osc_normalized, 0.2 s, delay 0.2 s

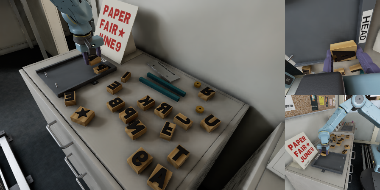R 592 213 50, 0 -1 -100, 100 1 0, 49. Base. Camera 305 -387 434, 53 52 -67, 71 -70 2

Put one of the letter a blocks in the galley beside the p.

[-0.003, -0.005, -0.019, 0.000, 0.000, 0.000, -0.10, 0.000, 0.000, 0.000]
